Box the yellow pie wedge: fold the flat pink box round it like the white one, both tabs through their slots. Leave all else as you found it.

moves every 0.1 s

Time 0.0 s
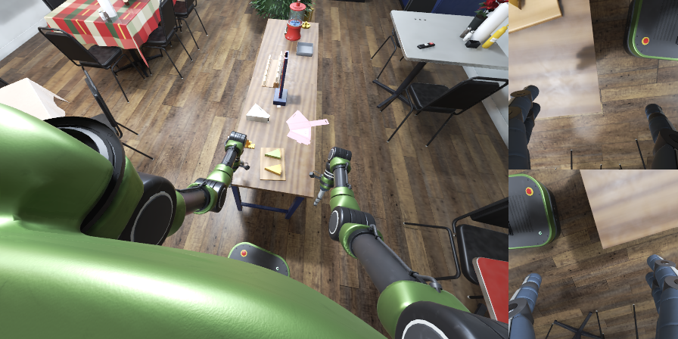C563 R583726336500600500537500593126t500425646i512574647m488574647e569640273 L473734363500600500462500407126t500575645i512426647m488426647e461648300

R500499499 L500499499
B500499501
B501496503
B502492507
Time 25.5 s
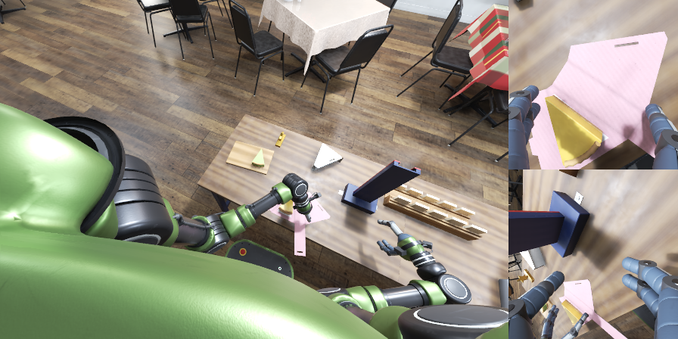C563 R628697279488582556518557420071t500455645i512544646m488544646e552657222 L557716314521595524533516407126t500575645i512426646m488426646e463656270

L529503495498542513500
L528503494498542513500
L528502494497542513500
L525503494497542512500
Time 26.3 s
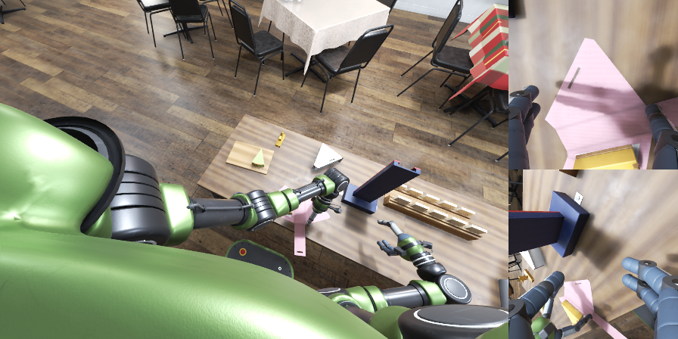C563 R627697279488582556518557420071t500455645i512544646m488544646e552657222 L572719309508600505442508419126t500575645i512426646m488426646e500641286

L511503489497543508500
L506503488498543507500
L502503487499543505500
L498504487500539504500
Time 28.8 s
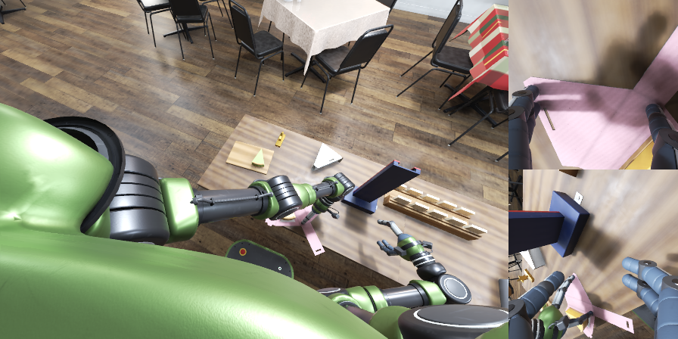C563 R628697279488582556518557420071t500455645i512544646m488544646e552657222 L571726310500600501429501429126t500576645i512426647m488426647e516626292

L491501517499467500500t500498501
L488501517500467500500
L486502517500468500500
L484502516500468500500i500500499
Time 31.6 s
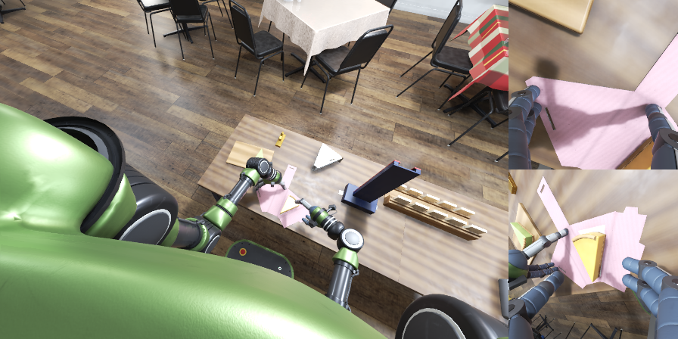C563 R551706305466582546550557435071t500455645i512544646m488544646e540651193 L519726341500600500600500501126t500575646i512427647m488427647e456656269

R485529507 L485502503500486500500i500499500m500499499
R493523506 L490502502500491500500
hold
Li500499499
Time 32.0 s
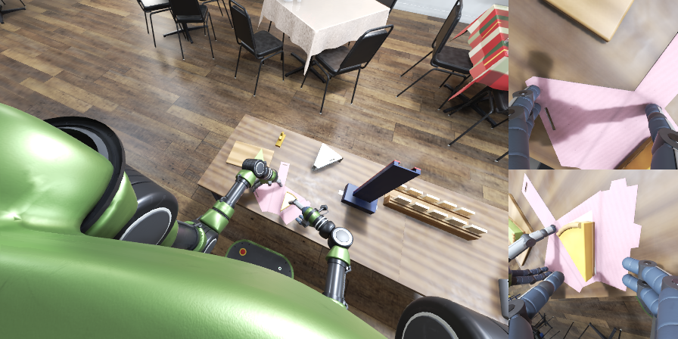C563 R547714306464582545550557435071t500455645i512544646m488544646e543652194 L515726342500600500599500513126t500575646i512427647m488427646e454657266

hold
Li500498499m500499500
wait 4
R501500500
hold
hold
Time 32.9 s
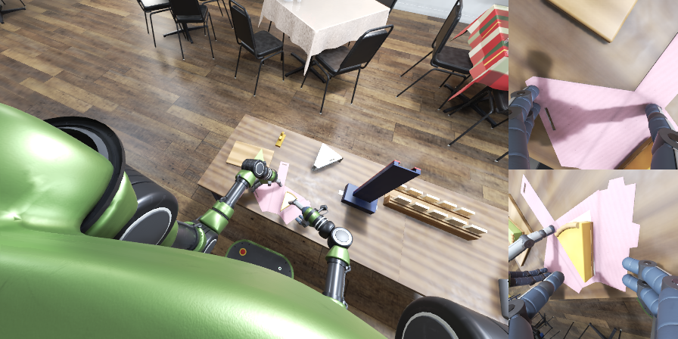C563 R547714306464582545550557435071t500455645i512544646m488544646e543652195 L515726342500600500599500513126t500575646i512426647m488426646e454657266

hold
hold
R496507498501503499500
R493515496501507499500 Lt500498500
R493519495
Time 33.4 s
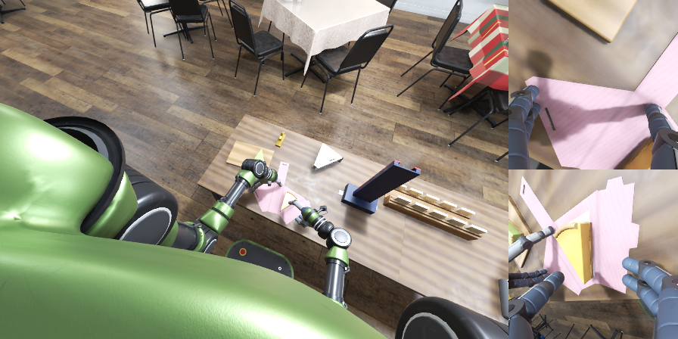C563 R547715306465582546549557435071t500455645i512544646m488544646e543651194 L515726342500600500599500513126t500575646i512426647m488426646e454657266

R495518496 Lm500499500
R497511500500502500500 Lm500499501
R496506503
R496502504
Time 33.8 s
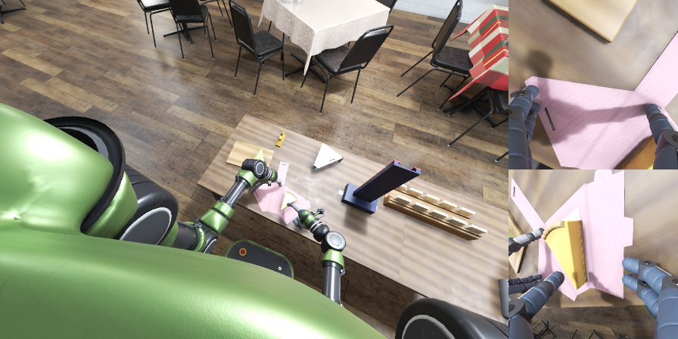C563 R545720306468582548546558432071t500455645i512544646m488544646e544651193 L515726342500600500599500514126t500575645i512425646m488425647e454657266

R496500504 Lt500499501m500501500
R497500503
R497499503
R498498502
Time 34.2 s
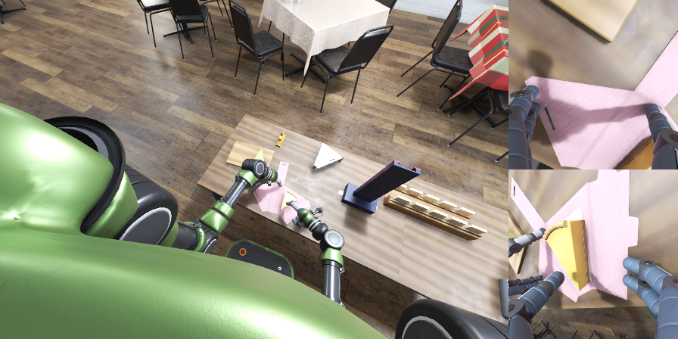C563 R544720307468582547546557432072t500455645i512544646m488544646e545651193 L515726342500600500599500514126t500575646i512425646m488426647e454657267

R498497502 Lm500501500
R498496502
R498495502 Lm500501500
R499494501 Lm500501500
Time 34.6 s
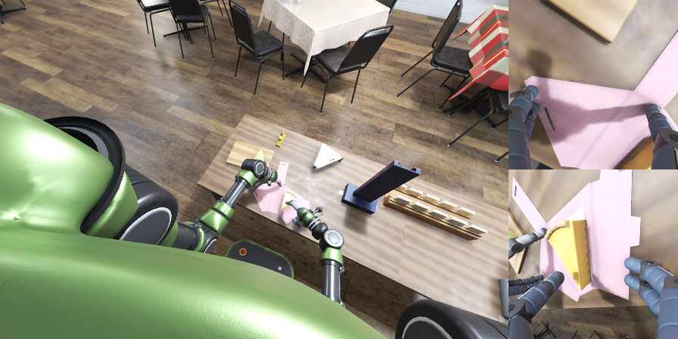C563 R544720307468582547546557432074t500455645i512546646m488546646e546651193 L515726342500600500599500514126t500575646i512425646m488425646e454657266

R499494501i500497500m500497500
R499494501i500496500m500496500 Li500501500
R499494501 Lt500500501
R498493502i500495501m500495501 Lt500500501m500502500
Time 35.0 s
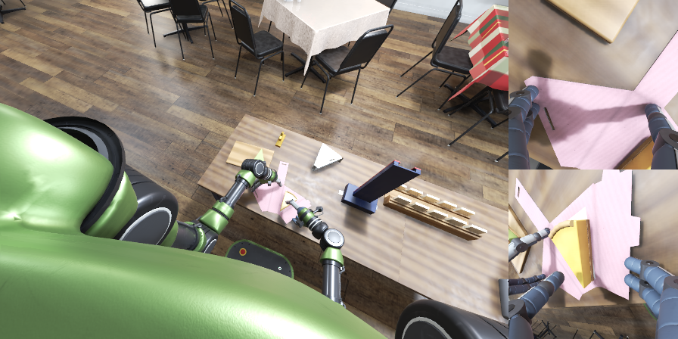C563 R544718308468582547546557432074t500455645i512546646m488546646e546651193 L515726342500600500599500514126t500575646i512425646m488425646e454657266

R498492503 Lt500499500
R497490504i500494500 Lt500500499
R496488505i500494500m500494500 Lt500500499m500501501
R495486507i500494500m500494500
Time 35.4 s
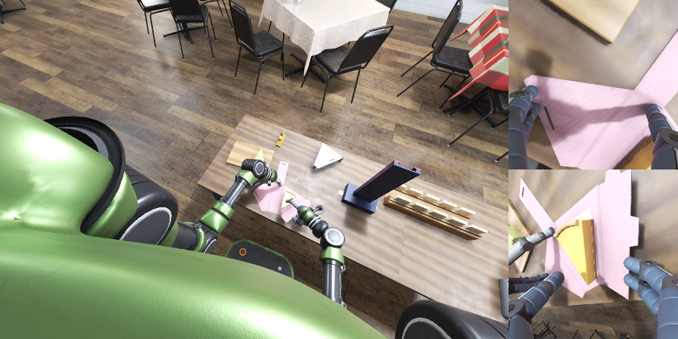C563 R543715308468582547546557432073t500455645i512545647m488546647e546651192 L515726342500600500599500514126t500575645i512425646m488426646e454657266

R494486508i500494500m500494500 Li500501501
R493486511i500494500m500494500
R491487513
R489488515m500494499 Li500502501
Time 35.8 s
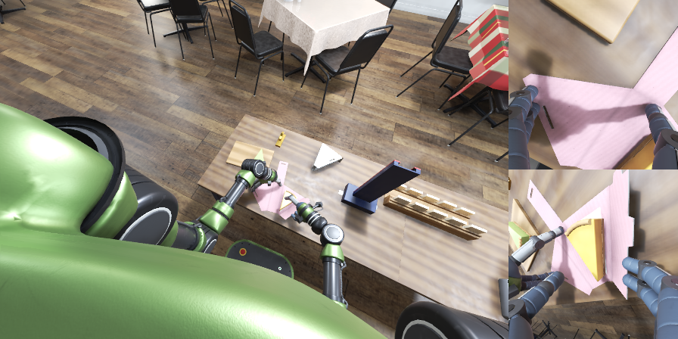C563 R542711311468582547546557432071t500455645i512543647m488544647e548651193 L515726342500600500599500514126t500575645i512425646m488426646e454657267

R488491516
R488494517i500497500
R488497517i500499500m500500501
R489499515i500501500m500504500 Li500502501m500502501
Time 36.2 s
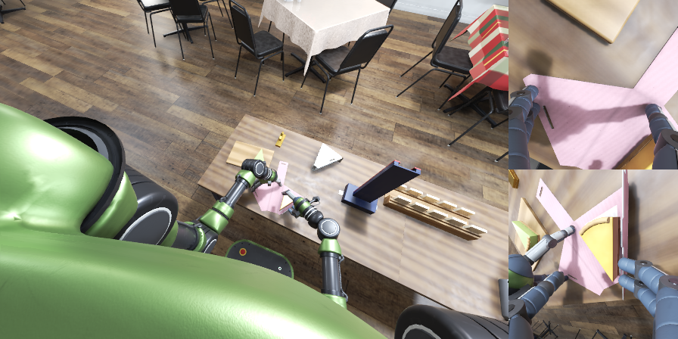C563 R538708316468582547546557432066t500455645i512539646m488539646e551652195 L515726342500600500599500514126t500575645i512425647m488426646e454657266

R491501513i500503500m500505500 Li500503501
R493502509i500504500m500506500
Ri500505501m500507501
R501500498i500505501m500507501
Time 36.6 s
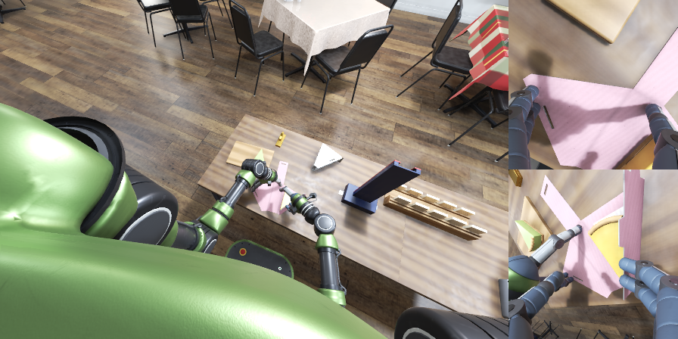C563 R536708320468582548546557432068t500455645i512540646m488540646e552653198 L515726342500600500599500514126t500575645i512426647m488426647e454657266

R506498490i500506501m500508501
R513499480i500506500m500508500
R517500473i500507500m500508500 Lt500500501
R520504469m500508500
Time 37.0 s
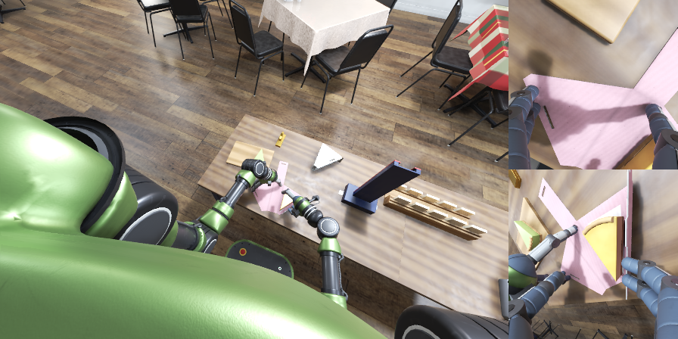C563 R539708315468582547546557432072t500455645i512544647m488545646e550652194 L515726342499600500599500514126t500575645i512426647m488426647e454657266

R520505469m500504500
R515504477i500499500m500498500
Ri500497500m500496500
Rm500496500
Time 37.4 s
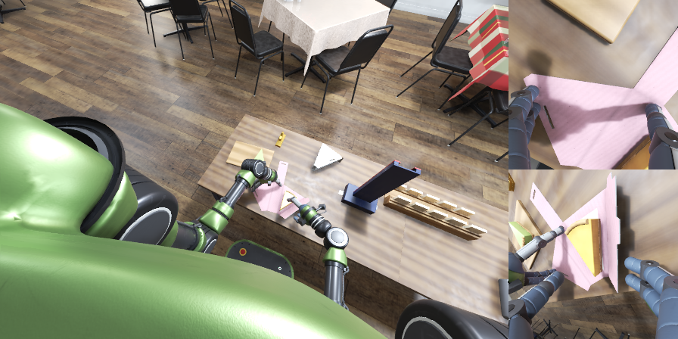C563 R544709307468582548546558432074t500455645i512546647m488547646e545650190 L515726342500600500599500514126t500575646i512426647m488426647e454657266

Rm500497500
Lt500499500
Lt500499499
hold
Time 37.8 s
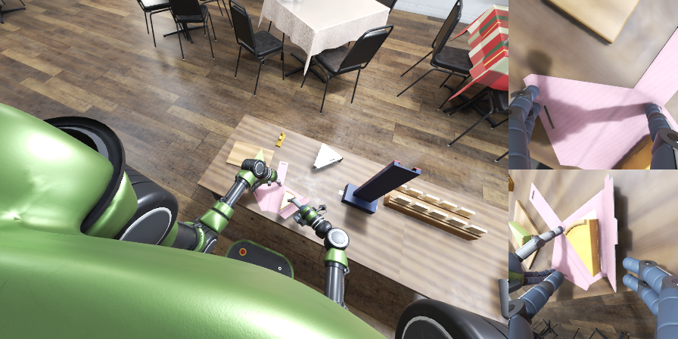C563 R544709307468582548546558432072t500455645i512544647m488544646e544650190 L515726342500600500599500514126t500575646i512426647m488426647e454657266

hold
R504490505t500491500i500508500m500508500 L500494499m500501501
R508481511t500483500i500516500m500516500 L500486497500500499500t500494500i500506500m500505500
R509480515499500499500t500480501i500521500m500524500 L497480491501500494500t500486501i500512500m500512500
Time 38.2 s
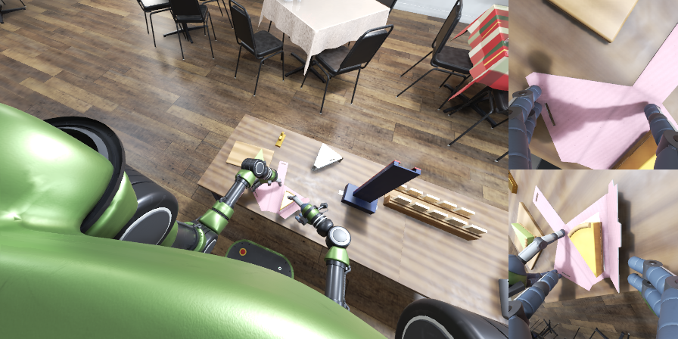C563 R546706309468582548546557432094t500444646i512555647m488555647e544650191 L515724341500600500599500514124t500571645i512430647m488430647e454657266

R507487516498499497500t500478500i500523500m500518501 L494478486501499489500t500487500i500511499
R505495520495497495500m500513500 L493483485501499489500t500488500i500510499m500510499
R504499526492496493500t500491499m500508499 L494488487501499490500t500489500i500511500m500510500
R503501533490494491500 L494490487502500490500t500488500i500512500m500511500
